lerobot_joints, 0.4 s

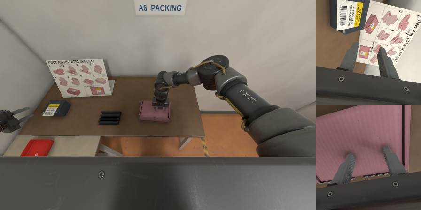R joints 79 -3 -120 70 -57 -1 -9, 514 -15 885, 1 3 -100, -8 -100 -3, 56. L joints 41 84 -110 57 42 26 20, 423 774 1003, 84 -9 -53, 53 1 85, 38. Torso joints 891. Base. Head 0 58. Camera 119 1 1573, 53 0 -85, 0 -100 0
{"right_j1.pos": 79.3, "right_j2.pos": -3.4, "right_j3.pos": -120.1, "right_j4.pos": 70.3, "right_j5.pos": -56.8, "right_j6.pos": -0.8, "right_j7.pos": -8.9, "right_grip.pos": 51, "left_j1.pos": 41.1, "left_j2.pos": 84.2, "left_j3.pos": -109.9, "left_j4.pos": 57.0, "left_j5.pos": 41.5, "left_j6.pos": 25.8, "left_j7.pos": 19.8, "left_grip.pos": 35, "t1.pos": 891.4, "forward.pos": 0.0, "left.pos": 0.0, "turn_left.pos": 0.0, "pan.pos": 0.1, "tilt.pos": 57.9}

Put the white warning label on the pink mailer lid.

{"right_j1.pos": 84.1, "right_j2.pos": -1.7, "right_j3.pos": -117.2, "right_j4.pos": 76.7, "right_j5.pos": -60.3, "right_j6.pos": 0.1, "right_j7.pos": -5.5, "right_grip.pos": 51, "left_j1.pos": 42.4, "left_j2.pos": 85.2, "left_j3.pos": -110.3, "left_j4.pos": 58.3, "left_j5.pos": 40.6, "left_j6.pos": 25.9, "left_j7.pos": 19.0, "left_grip.pos": 35, "t1.pos": 847.0, "forward.pos": 0.0, "left.pos": 0.0, "turn_left.pos": 0.0, "pan.pos": 0.1, "tilt.pos": 57.9}
